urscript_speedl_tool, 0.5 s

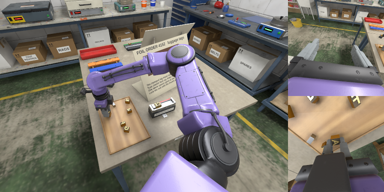R -194 548 418, 0 100 -1, -1 -1 -100, 24. L -499 223 -97, -50 34 80, 86 12 49, 94. Base. Head -50 46. Camera 1458, 0 71 70, 100 0 0

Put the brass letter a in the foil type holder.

speedl(in_tool([0.129, -0.021, -0.141, 0.01, 0.00, 1.44]), a=5) # right
rq_move(254) # right
speedl(in_tool([0.000, 0.000, 0.000, 0.00, 0.00, 0.00]), a=5) # left
rq_move(0) # left
set_base([0.000, 0.000, 0.000])
set_head([0.00, 0.00])
